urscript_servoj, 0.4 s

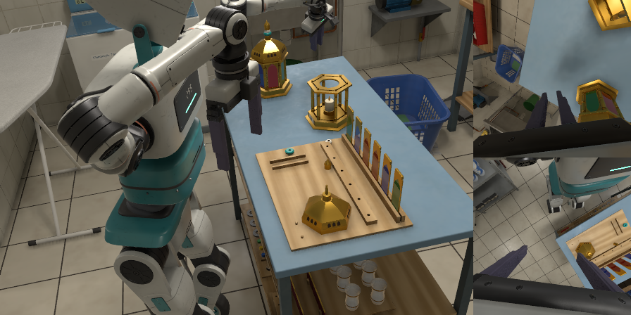R joints 155 48 -116 110 -43 100 -104, 320 -220 402, 0 0 -100, 32 95 0, 128. L joints 112 72 -121 50 -105 79 -54, 411 788 185, -6 46 -89, -56 -75 -35, 24. Torso joints 389. Base. Camera 534 -1049 982, -21 79 -58, 98 19 -10
servoj([2.7138, 0.8298, -2.0279, 1.9263, -0.7428, 1.7527, -1.8167]) # right
rq_move(0) # right
servoj([1.9578, 1.2491, -2.1191, 0.8708, -1.8316, 1.3835, -0.9459]) # left
rq_move(207) # left
set_torso([0.389])
set_base([0.000, 0.000, 0.0000])

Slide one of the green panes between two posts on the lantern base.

servoj([2.7145, 0.8301, -2.0276, 1.9273, -0.7430, 1.7523, -1.8161]) # right
servoj([2.0323, 1.2897, -2.0521, 1.1657, -1.8170, 1.5252, -0.8695]) # left
